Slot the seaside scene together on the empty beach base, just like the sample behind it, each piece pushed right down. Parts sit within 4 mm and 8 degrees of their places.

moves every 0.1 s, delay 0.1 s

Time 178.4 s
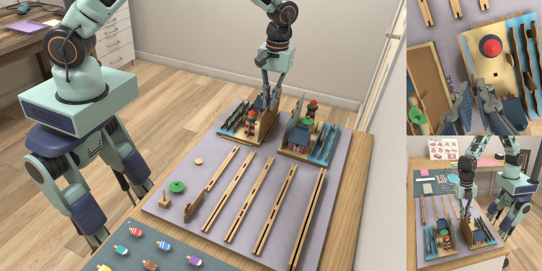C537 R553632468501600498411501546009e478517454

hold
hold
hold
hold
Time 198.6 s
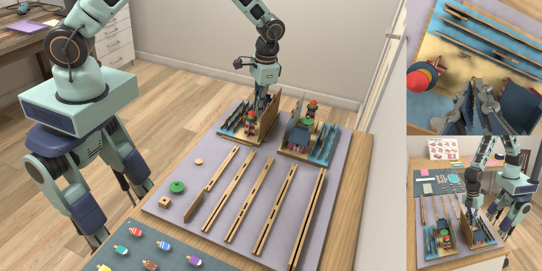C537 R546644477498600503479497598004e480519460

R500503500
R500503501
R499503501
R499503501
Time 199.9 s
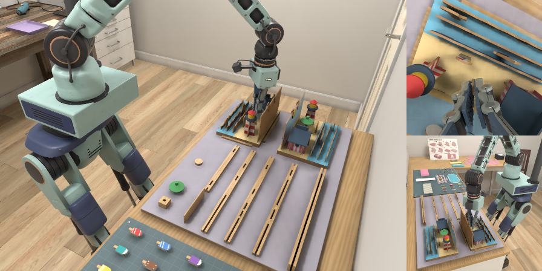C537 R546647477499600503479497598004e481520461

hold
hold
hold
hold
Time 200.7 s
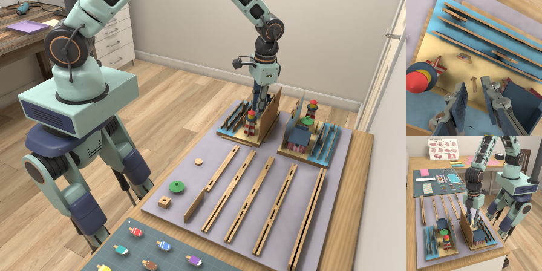C537 R546642477499600503479497598024e480519460

R493455493
R486460485
R480471476500501500500
R473486467
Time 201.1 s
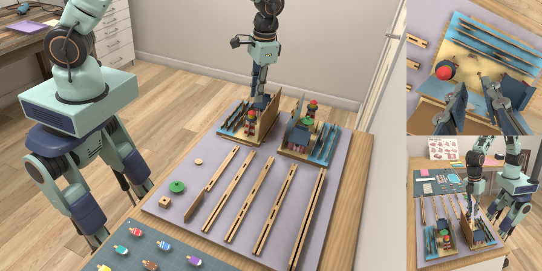C537 R541625472499600502479497598024e470509458

R468498462500501500500
R466506459499501500500
R465510459499502501500
R465513459
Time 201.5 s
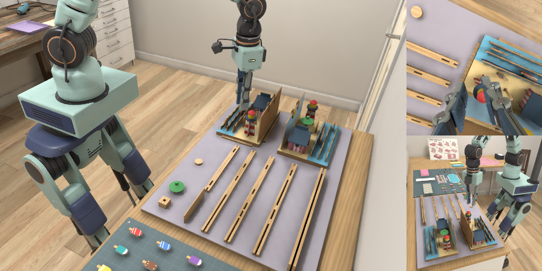C537 R527624456500600502480498598024e459501452

R466514459499501501500
R466514459499501500500
R465514458499502500500
R465513458
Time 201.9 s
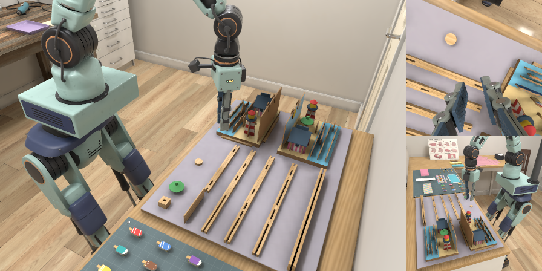C537 R512631438500600502482498598024e452498446

R465514459499501501500
R466514459
R466514459499501500500
R466516460499502500500
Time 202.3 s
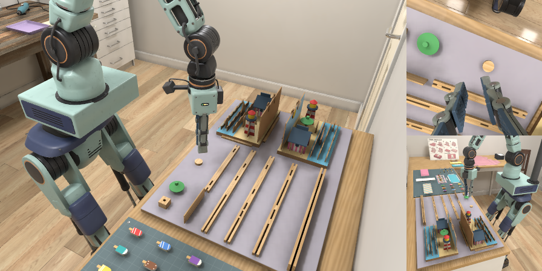C537 R497637420499600501484498599024e448497440

R468518463
R474519469498501501500
R480519476
R488518486499501500500
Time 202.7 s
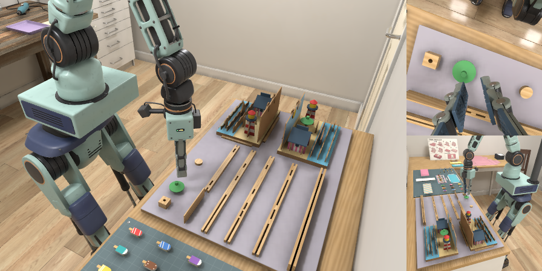C537 R484645406499600501486499599024e447499431

R494516493
R498513498
R500509499
hold
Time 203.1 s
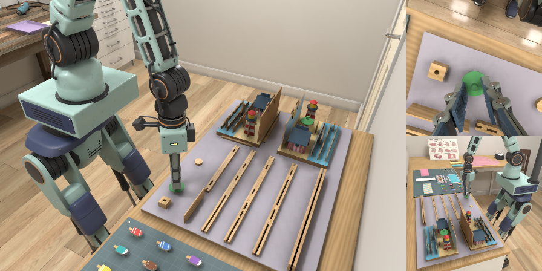C537 R482651403500600500487500599024e450502426

hold
hold
R500500500
R500500500500500500476
hold
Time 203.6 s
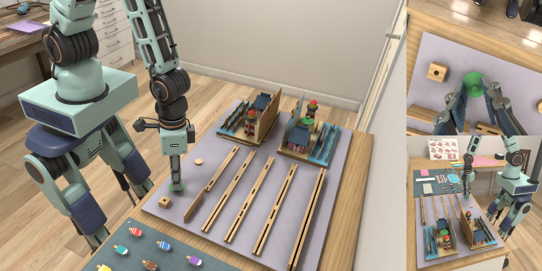C537 R482652403500600500487500599024e451503425

hold
hold
hold
hold
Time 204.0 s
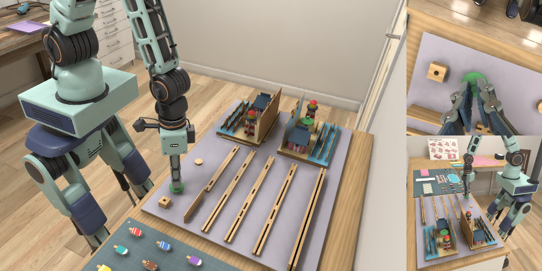C537 R482652403500600500487500599008e451503425

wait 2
R500497500
R500489500
R502480502
R504474506
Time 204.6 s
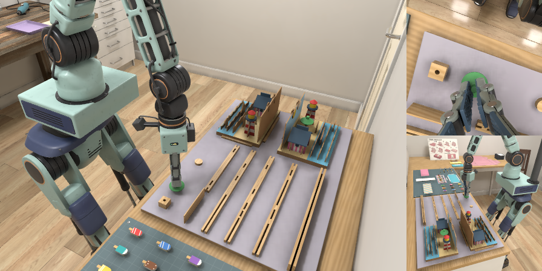C537 R482650403500600500487500599008e450501427

R511473513
R521473525
R529476535500501500500
R533481540500502500500
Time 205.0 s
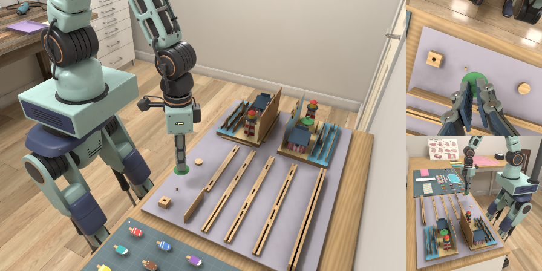C537 R487638409500600500487500599008e444496435

R535486541
R536487542501501500500
R535487542501501500500
R535487542500502500500
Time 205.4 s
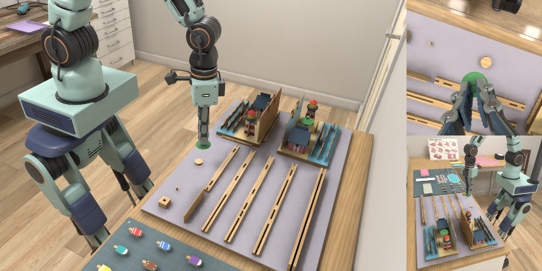C537 R502631426499600499489501599008e446495443

R535487541
R535487542500501499500e514505516
R535487542501501499500e515506516
R535487542
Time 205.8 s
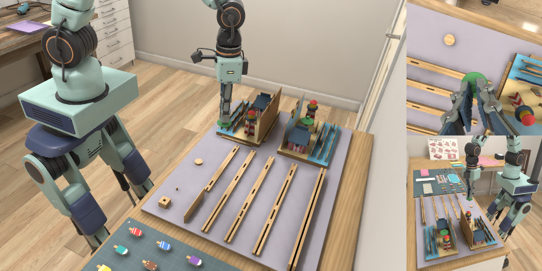C537 R517625444499600498491502600008e451497449

R534489540500501500500
R534492540500502499500
R532499539500502499500
R530508535
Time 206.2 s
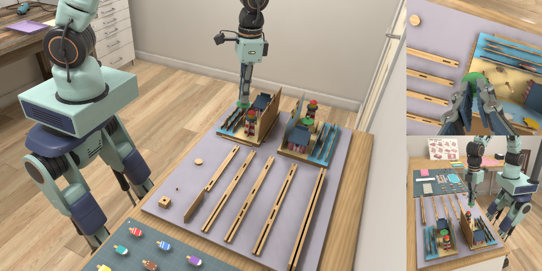C537 R532620462499600498494502600008e460502456

R525518530
R520525523500501499500
R514526516
R508522509
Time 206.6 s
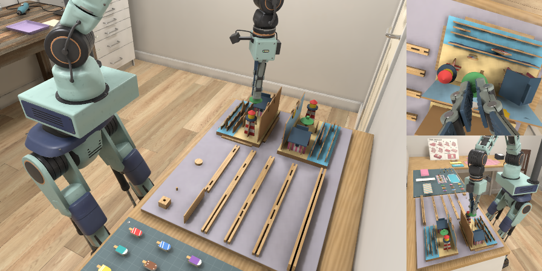C537 R543626475499600497495503600008e471510462

R503515504
R501508501
R500505500
hold
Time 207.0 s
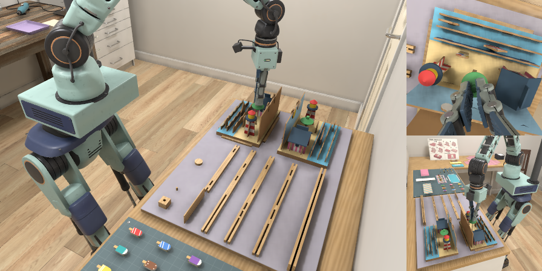C537 R546634478500600498495502600008e475514463

hold
hold
R500500499
R500502499
R500503500499500501500
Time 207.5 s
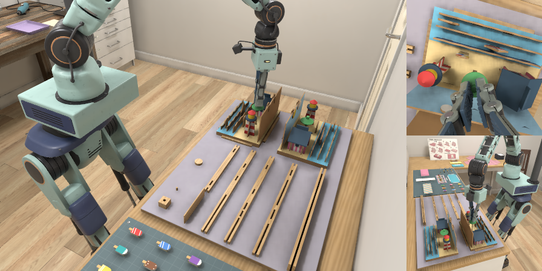C537 R546634478500600498495502600008e475514463

R500504500
R500504500
R500505500
R500505500
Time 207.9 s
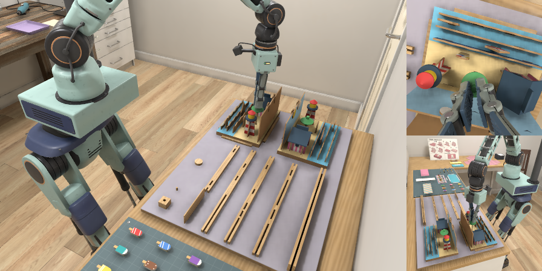C537 R546636478499600497495503600008e476515464

R500505500
R500504500
R500505500
R500504500
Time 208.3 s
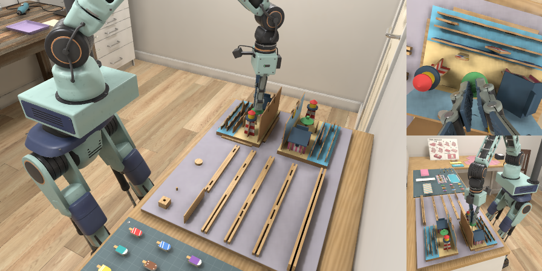C537 R546638478499600497495503600008e477516464

hold
R499500500
hold
R500500500
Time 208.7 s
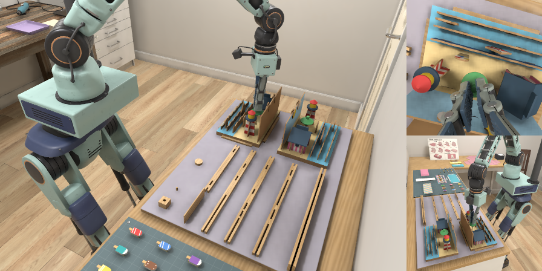C537 R545639478499600497495503600008e477516464

hold
hold
R500500500500500500528
hold
hold
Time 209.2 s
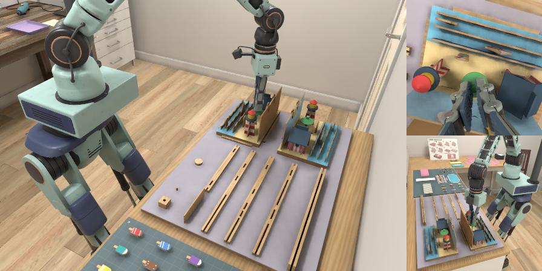C537 R546639478499600497495503600010e477516464

hold
hold
hold
R500498500
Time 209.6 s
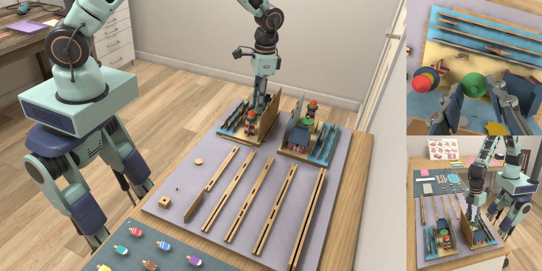C537 R546639478499600497495503600036e477516464

R500493500
R500486500
R500479500
R498475500
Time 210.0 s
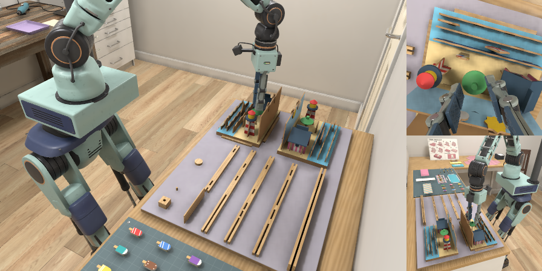C537 R545634478499600497495503600036e476515464

R493471500
R485470499
R476470499
R470474499
